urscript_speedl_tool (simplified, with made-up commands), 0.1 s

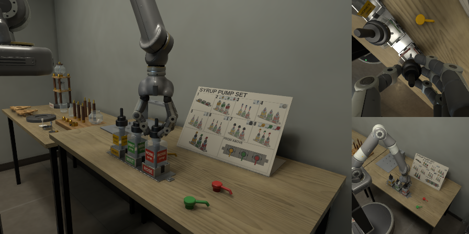R -59 223 753, 0 100 0, 100 0 3, 39, tips 0 -30 177, 30 17 176, 0 32 178, -30 17 176. Base. Camera 381, 1 23 97, 100 -3 0

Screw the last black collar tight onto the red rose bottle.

speedl(in_tool([0.004, -0.002, -0.002, -0.03, 0.02, 1.98]), a=5)
rq_move(214)
set_thumb([0.000, 0.000, 0.000])
set_index([0.000, 0.000, 0.000])
set_middle([0.000, 0.011, 0.005])
set_ring([0.000, 0.000, 0.000])
set_base([0.000, 0.000, 0.00])
